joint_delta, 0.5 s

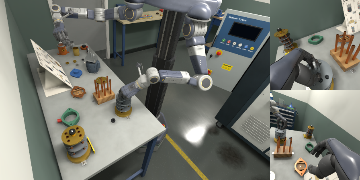R joints 81 76 -71 47 122 -98 -67, 423 -500 1151, -3 42 -91, 74 62 26, 30, tips 15 24 124, 24 70 125, 6 69 125, -10 40 66, -21 39 60. L joints 56 35 -96 102 41 -52 29, 424 2 979, -17 -40 -90, -91 41 -1, 15, tips 16 -30 124, 24 -60 126, 6 -60 125, -10 -42 56, -22 -42 51. Torso joints 735. Base. Camera 958 414 1613, -64 -40 -66, -59 81 8

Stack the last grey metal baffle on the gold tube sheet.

R500500500500500500500499t500500500i500500500m500500500r500500500l500500500 L501499499498499502499513t500507500i500492500m500493500r500500501l500501502 B500500500
